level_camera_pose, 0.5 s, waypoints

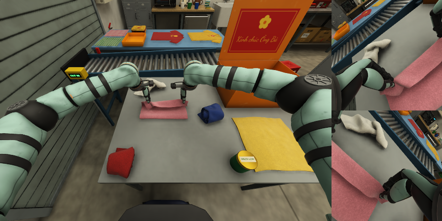R 94 427 424, 0 97 -26, 0 26 97, 0, tips 11 30 105, 18 42 105, 4 44 107. L -94 425 424, 21 95 -25, 0 -25 -97, 0, tips 13 -31 105, 18 -41 105, 4 -42 106. Base. Head 0 36. Camera 475, 0 77 64, 100 0 0
R524607356500597474500526597000t500500500i500500500m500500500 L477606356521595475500475403000t500500500i500500500m500500500 B500500500 E500500

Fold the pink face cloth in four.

R523608350500594466500534594000t508540475i498476484m501482489 L476608350520592466500466406000t506458474i496528483m500514491
